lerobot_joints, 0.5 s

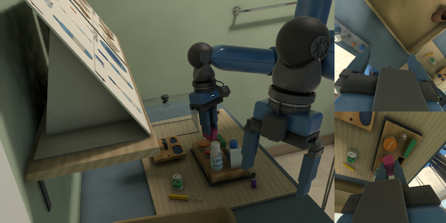R joints 20 4 101 6 -106 61, 439 -322 924, 2 9 -100, -98 -19 -4, 21. L joints -14 28 90 0 -106 26, 612 85 1054, 20 -5 -98, 20 -98 9, 94. Torso joints 796. Base. Camera 990 422 1412, -44 -80 -41, -84 53 -12
{"right_j1.pos": 19.7, "right_j2.pos": 3.6, "right_j3.pos": 101.4, "right_j4.pos": 5.7, "right_j5.pos": -105.7, "right_j6.pos": 60.8, "right_grip.pos": 22, "left_j1.pos": -13.8, "left_j2.pos": 28.2, "left_j3.pos": 89.6, "left_j4.pos": 0.1, "left_j5.pos": -105.9, "left_j6.pos": 25.9, "left_grip.pos": 100, "t1.pos": 796.0, "forward.pos": 0.0, "left.pos": 0.0, "turn_left.pos": 0.0}

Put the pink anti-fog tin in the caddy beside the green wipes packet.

{"right_j1.pos": 18.7, "right_j2.pos": -3.8, "right_j3.pos": 104.5, "right_j4.pos": 9.8, "right_j5.pos": -100.4, "right_j6.pos": 92.1, "right_grip.pos": 0, "left_j1.pos": -13.8, "left_j2.pos": 28.2, "left_j3.pos": 89.5, "left_j4.pos": 0.1, "left_j5.pos": -105.8, "left_j6.pos": 25.9, "left_grip.pos": 100, "t1.pos": 796.1, "forward.pos": 0.0, "left.pos": 0.0, "turn_left.pos": 0.0}
